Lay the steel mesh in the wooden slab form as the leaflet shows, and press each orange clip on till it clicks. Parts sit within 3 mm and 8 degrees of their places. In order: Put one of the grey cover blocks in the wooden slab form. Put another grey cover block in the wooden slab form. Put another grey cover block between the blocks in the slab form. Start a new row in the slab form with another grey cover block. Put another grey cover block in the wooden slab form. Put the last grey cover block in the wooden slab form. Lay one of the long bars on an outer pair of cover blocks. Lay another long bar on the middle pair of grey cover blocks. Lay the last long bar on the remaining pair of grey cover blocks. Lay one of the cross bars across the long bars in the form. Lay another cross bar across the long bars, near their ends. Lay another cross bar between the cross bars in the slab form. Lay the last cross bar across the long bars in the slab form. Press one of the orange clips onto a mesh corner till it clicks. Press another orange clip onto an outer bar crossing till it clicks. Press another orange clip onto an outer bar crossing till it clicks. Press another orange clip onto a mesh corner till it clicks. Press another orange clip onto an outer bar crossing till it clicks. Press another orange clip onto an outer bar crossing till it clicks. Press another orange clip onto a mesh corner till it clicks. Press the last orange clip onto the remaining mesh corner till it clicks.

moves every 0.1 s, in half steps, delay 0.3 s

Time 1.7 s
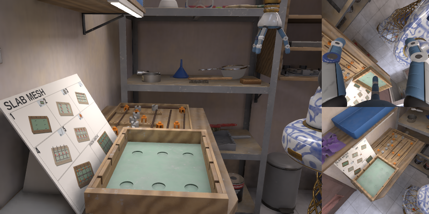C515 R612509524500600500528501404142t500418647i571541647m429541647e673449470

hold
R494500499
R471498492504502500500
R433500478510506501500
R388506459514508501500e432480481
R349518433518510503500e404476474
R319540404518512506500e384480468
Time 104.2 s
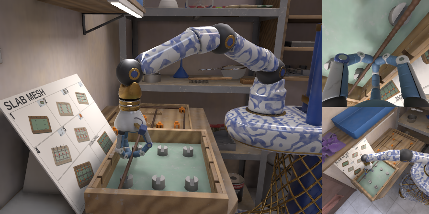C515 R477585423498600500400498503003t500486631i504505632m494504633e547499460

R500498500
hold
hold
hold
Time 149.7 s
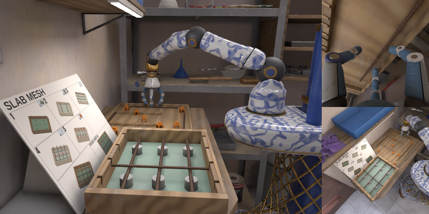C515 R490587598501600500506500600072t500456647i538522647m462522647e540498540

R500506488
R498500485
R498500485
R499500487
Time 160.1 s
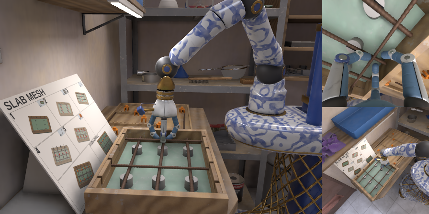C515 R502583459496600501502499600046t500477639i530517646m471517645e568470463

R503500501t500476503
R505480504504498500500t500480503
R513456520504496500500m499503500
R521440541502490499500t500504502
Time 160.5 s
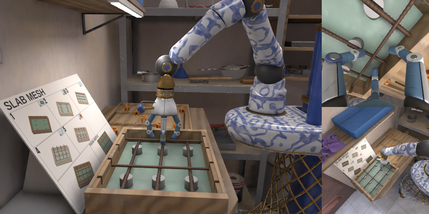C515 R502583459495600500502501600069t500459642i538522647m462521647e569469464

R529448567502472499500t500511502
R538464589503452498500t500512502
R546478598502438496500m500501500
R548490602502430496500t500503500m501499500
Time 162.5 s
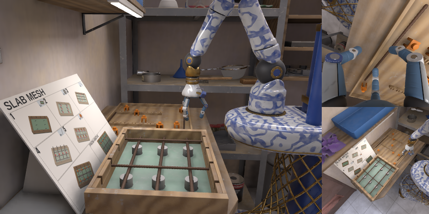C515 R537586531501600501400501508072t500456647i538522647m462522647e572454508

R494504499497502476500e461522479
R493508500494502456500
R492514498496500463500
R496516500498500482500
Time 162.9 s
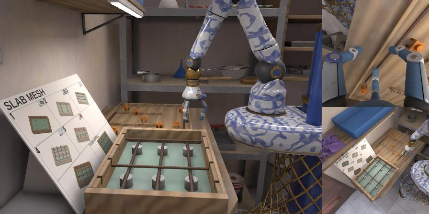C515 R538586531502600501400502508072t500456647i538522647m462522647e570455507

R494512501500496496500
R486506504501490497500
R483502506500488500500i500501500
R483500506500488500500
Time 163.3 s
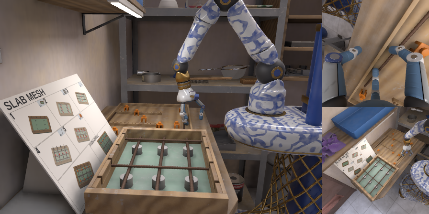C515 R537589531524597499403524508071t500456647i538521647m462521647e560462504

R483500506500488500500
R482502504500488500500i500502500m499502500
R483502503501488502500
R484498505501488502500
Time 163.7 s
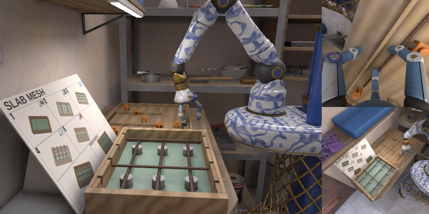C515 R533589532524597501403524499071t500456647i538521647m463521646e558463504

R490486504i501503500
R498474501i501501500
R502476499
Ri500499500m500499500
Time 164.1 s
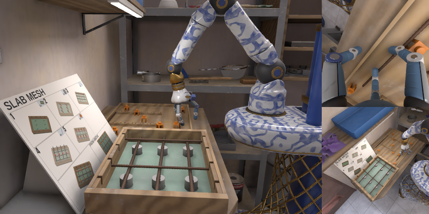C515 R530588533524597503403524492072t500456647i538523646m462522646e558464504

hold
hold
hold
hold
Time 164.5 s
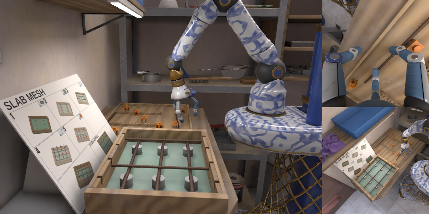C515 R530585533524597503403524493072t500456647i538523646m462522646e560462504

hold
R484500500498502513500t500505494i495497493m505497493
R467500499500506526500t500509490i490494487m510495487
R458500497499508533500t500512487i490494487m510495487
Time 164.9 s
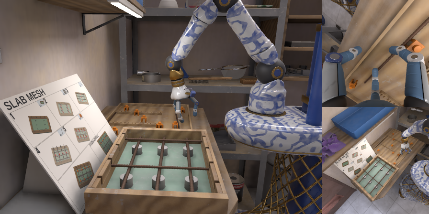C515 R530585533524597503403524493072t500456647i538522646m462522646e560462504

R458500497499508533500t500511491i491494492m510495492
R471500499497506523500t500508495i491495497m509494497
R488498500499502510500i491495499m509495499
Rt500503500i495497500m505497500
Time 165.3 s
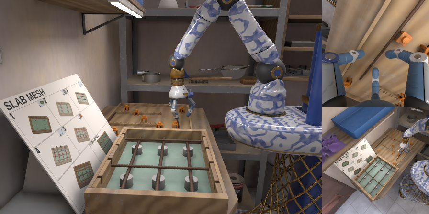C515 R522585533504600502400504497047t500468634i527516633m473516633e563459506

Rt500504500i495497500m505497500
Rt500506500i496498500m504498500
Rt500506500
hold
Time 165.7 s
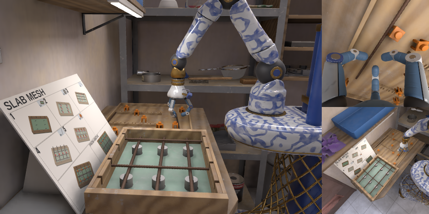C515 R520585532499600501400499498031t500474633i519511633m481511633e564459507

Rt500500499
Rt500503498i495497497m505497497
Rt500502500i500499500m500499500
Rt500503499i497498498m503498498
Rt500501501i502501501m498501501
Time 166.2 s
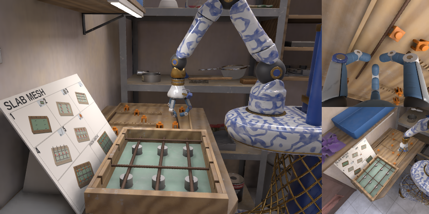C515 R520585532499600501400499498022t500479632i516509632m485509632e564459507

hold
hold
R500512500i501501501
R500524500500502500500
R500530500
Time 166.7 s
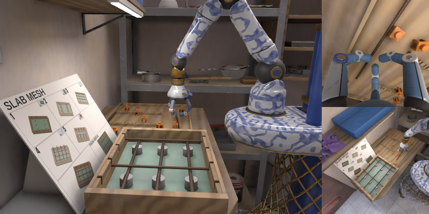C515 R520585532499600501400499498020t500482633i516509632m485509632e564459507

R500528500
R500528500
R500526500
R500516500
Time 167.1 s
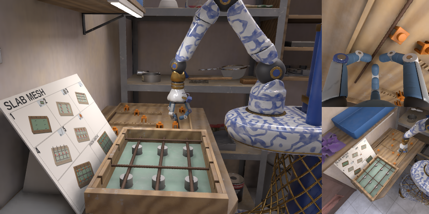C515 R520591532500600501400500499020t500482633i516509633m485509632e560461508

hold
hold
Rt500499500
Rt500503500i498499500m502499500
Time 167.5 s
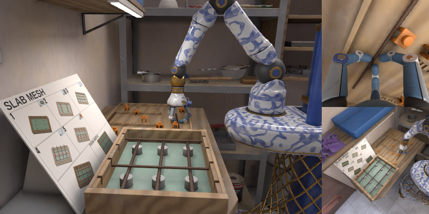C515 R520594532500600501400500499020t500482632i516509632m485509632e558463509

Rt500505500i496498500m504498500
hold
Rt500499500i496498500m504498500
Ri496498500m504498500
Ri496497500m504498500
Ri496497500m504497500
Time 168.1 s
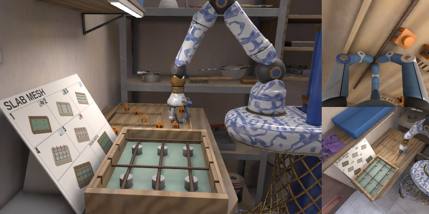C515 R520594532500600501400500499012t500486632i512507632m488507632e558463509

Ri496497500m504497500
Ri496498500m504497500
Ri496498500m504498500
Rt500504498i496498497m504498497
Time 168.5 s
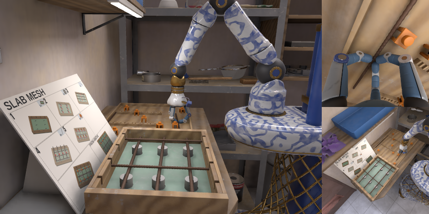C515 R520594532500600501400500499007t500483632i508504632m492505632e558463509

R502502499m504498496
Rt500505498i495498496m505497496
hold
hold
R499480498
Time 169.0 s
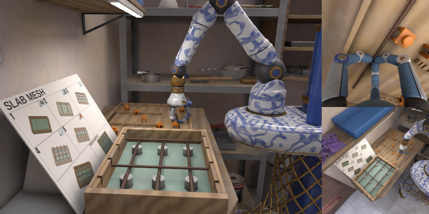C515 R520594532500600501400500499004t500485632i507504632m493504632e558463509

R500458496
R496432482501498502500
R494418464500494500500i495497496
R490424441500484500500t500504498i494497495m506496495
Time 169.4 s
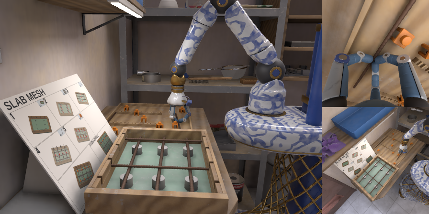C515 R520590532499600501400499499004t500485632i507504633m493504633e561461508

R484442421500472500500t500505498i493496495m507496495
R478466396500454500500e521490461
R477482378500440500500t500506497i492495494m508495494
R475494367499434498500i491495493m509494493
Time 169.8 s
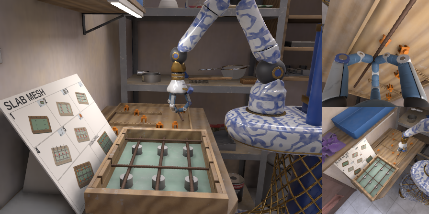C515 R518576521498600501401499488004t500485632i507504633m493504633e572454502

R474498366499432498500t500507496i490494492m510494492
R474500361500430500500i489494492
R475500363498430501500t500508495i488493491m511493491
R475498363498430501500i488493490m512493490
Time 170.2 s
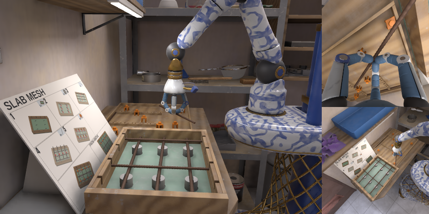C515 R513573494499600501416500445004t500486632i507504633m494504633e572455494

R474498366498432501500t500509494i487493489m513492489
R472500362498430501500i488492489
R473502364498434501500t500510494i487492488m513492488
R475504372498446501500m513491488
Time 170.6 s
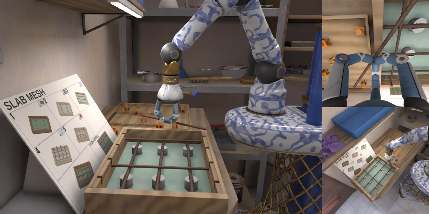C515 R507573466498600501453500412002t500486632i506504633m494504633e568459485

R478510384498460501500t500511493i486491487m514491487
R484520416498476501500i485491486e479542454
R488524446t500512492i485490485m515490485
R494516475i484490485m516490485
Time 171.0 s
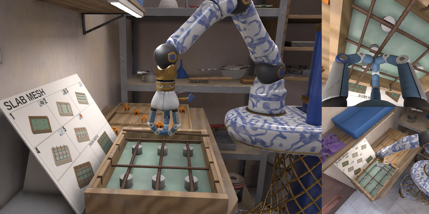C515 R502575439499600501491501400002t500486632i506504633m495504633e561468475

Ri484490484m516489484
Rt500513491i483489483m517489483
hold
R501500502t500514490i482489482m518488482
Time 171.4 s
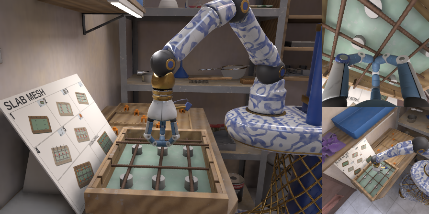C515 R501578431498600500496500400002t500486632i506504633m495504633e559473470

R499510503500502500500i481488481m518488481
R498520501499504498500t500515489i481488480m519488480
R498524501i480488479
R500520500t500516489m520487479
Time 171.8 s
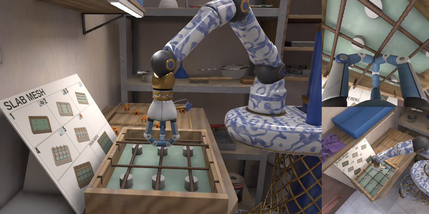C515 R501579432498600500495500400002t500486632i505504633m495504633e559473470

R501518502t500516488i479487478m520487478
R501516502i479487477m521487478
Rt500517487i478486476m521486476
R500502500m522486476
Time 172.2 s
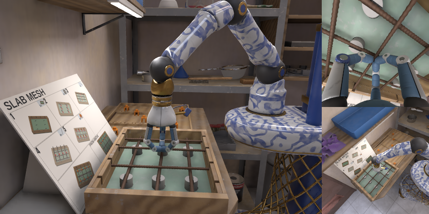C515 R501584432499600500494500400002t500487632i505504633m495505633e557475469

Rt500518486i478486474m522486475
Ri477486474m522485474
hold
R500500500t500513490i484489482m516489482
Rt500503497i498498494m501497494
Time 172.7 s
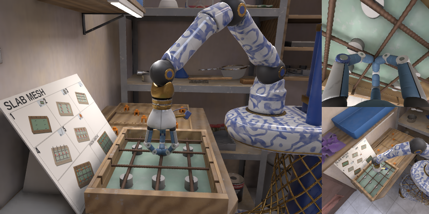C515 R501585432499600500494500400002t500487632i505504633m495505633e557476469

Rt500496500i509504499m490504499
R500500500t500494501i511505500m489504500
Rt500494502m490504502
hold
Rt500500501m498501501
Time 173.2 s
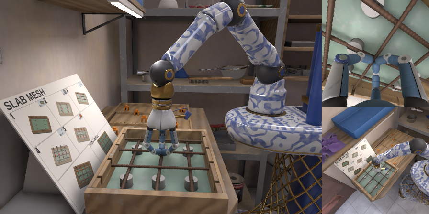C515 R501585432499600500494500400012t500484631i511507631m489507631e557476469

R501498502t500501500
R501488502
R500476500
R500468500
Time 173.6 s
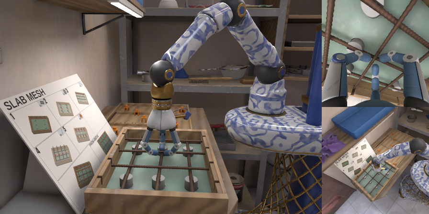C515 R501585432499600500494500400021t500481633i516510632m484509633e557476469

R500468500
R500480500
R500492500
hold
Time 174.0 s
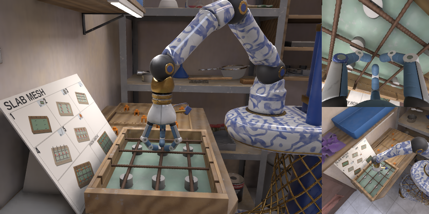C515 R501580432499600500494500400021t500482633i516510632m484509633e559473470

hold
Rt500497502i502501502m498501502
Rt500484511i513508511m487508511
Rt500464516i533519517m466519517
Rt500446512i547527512m452528512
Rt500454504i543524504m457525504
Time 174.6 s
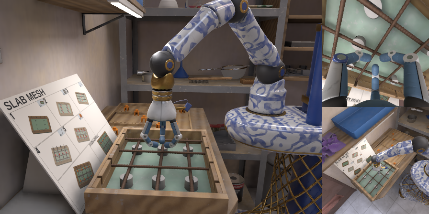C515 R501579432499600500494500400037t500473639i523513639m477513639e559473471

Rt500470498m474515497
hold
hold
Ri501501499
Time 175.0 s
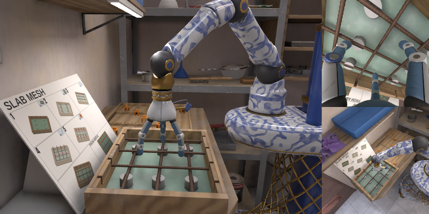C515 R501579432499600500494500400140t500423648i568539648m432539648e559473471

R500490504
R498474513
R491462539
R479460574500502500500
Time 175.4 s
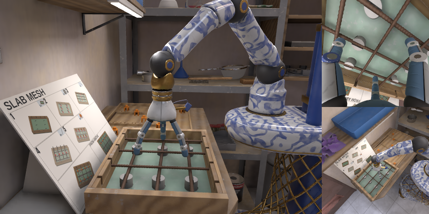C515 R501578432499600500494500400142t500418647i571541647m429541647e559473471

R471470607502506499500
R468482623502510499500
R466494629501514497500
R466498629501516497500
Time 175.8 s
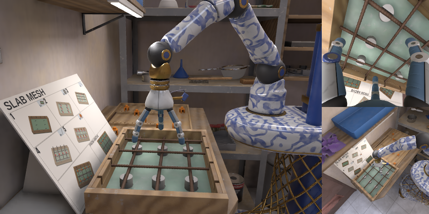C515 R497571446499600500492500400142t500418647i571541647m429541647e560467479

R465500627502516499500
R466500629502516499500
R468500628501516497500e482506544
R468498628501516497500e481510542
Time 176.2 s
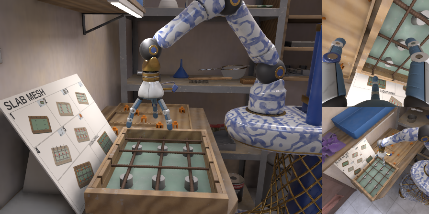C515 R490570472500600500481500402142t500418647i571541647m429541647e558466490

R465498627502516499500
R466500629502516499500
R466500629502516499500
R467500630502516499500
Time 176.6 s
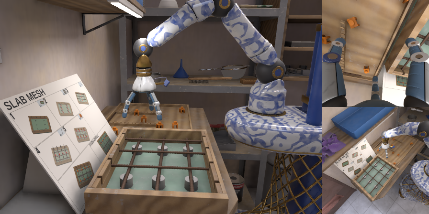C515 R483570499502600500470501405142t500418647i571541647m429541647e553468500

R466500629500516500500
R466500629500516500500
R466500629503516501500
R466500629503516501500
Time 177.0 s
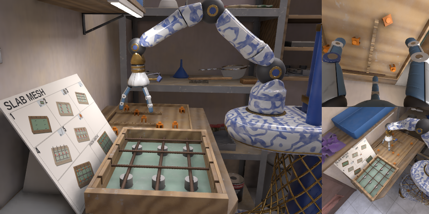C515 R477570526503600500459502409142t500418647i571541647m429541647e547474512

R468506628502514499500
R469514629502512499500
R471530617501510502500
R476550595
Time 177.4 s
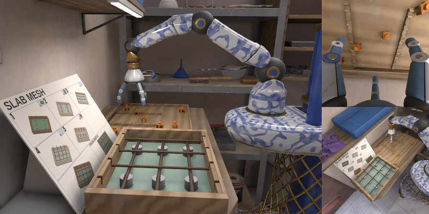C515 R470570553505600501450503414142t500418647i571541647m429541647e540487525

R483560564501502502500
R489558532
R495540510
hold
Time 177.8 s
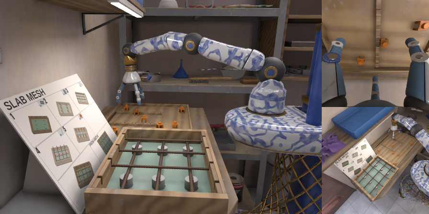C515 R465579573505600501446503416142t500418647i571541647m429541647e535509538

R498504501
hold
hold
R499508498
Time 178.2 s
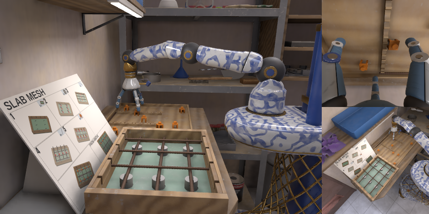C515 R464584574505600501446503416142t500418647i571541647m429541647e535514539

R499518498
R499524498
R498522497
R498514489
R497506480
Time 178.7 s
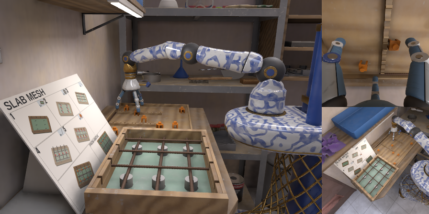C515 R464587574504600501446503416142t500418647i571541647m429541647e534515539

R499500475
R499498475
R500498477m500501500
R499500475
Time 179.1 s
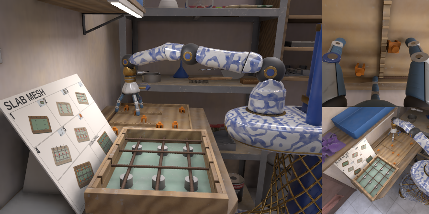C515 R464589571504600501446503416142t500418647i571541647m429540647e534513537

R499500475
R497500476
R499498475
R499500475
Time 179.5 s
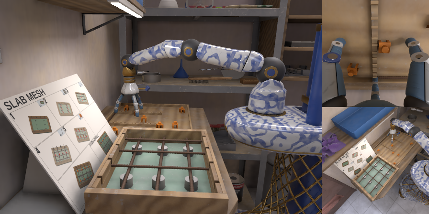C515 R463589566504600501446503416142t500418647i571541647m429541647e534509534

R499500475m500501500
R500500477
R499498475
R498500478
